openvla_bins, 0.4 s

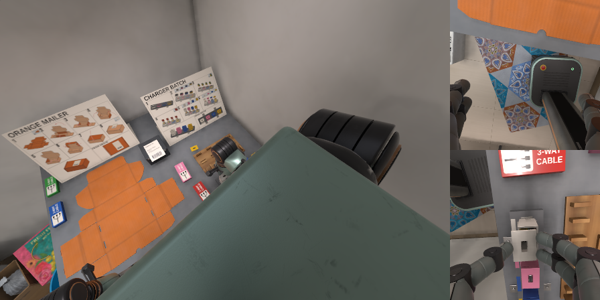R -3 117 757, 0 50 87, -59 -70 40, 27, tips 0 -23 145, 12 21 146, -12 21 147. L -333 434 530, 0 50 86, 72 -60 35, 126, tips 0 75 145, 12 -74 147, -12 -74 147. Base. Camera 817, 0 -51 -86

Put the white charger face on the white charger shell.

128 127 129 128 128 128 24 128 128 128 128 128 128 128 128 128 128 127 129 128 128 128 255 128 128 128 128 128 128 128 128 128 129 128 129
